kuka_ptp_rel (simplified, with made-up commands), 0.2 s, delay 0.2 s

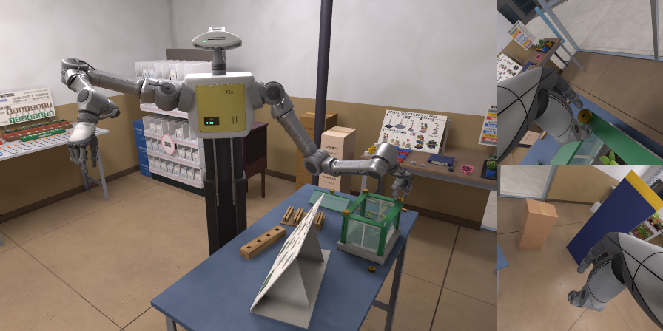R joints 51 109 -60 136 59 -54 72, 520 -453 441, 0 0 -100, 98 -21 0, 21, tips 14 24 134, 17 77 136, 7 47 80, -11 43 71. L joints 12 30 30 84 -17 -102 74, 403 742 189, 0 0 -100, 36 -93 0, 19, tips 15 -26 134, 16 -76 136, 7 -47 80, -11 -43 71. Torso joints 900. Base. Camera 1614 0 851, -93 7 -37, 9 100 -2

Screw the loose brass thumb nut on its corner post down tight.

R: GRIP(21.1)
L: PTP_REL {A1 0.04, A2 0.06, A3 0.00, A4 -0.28, A5 0.05, A6 0.21, A7 0.05}
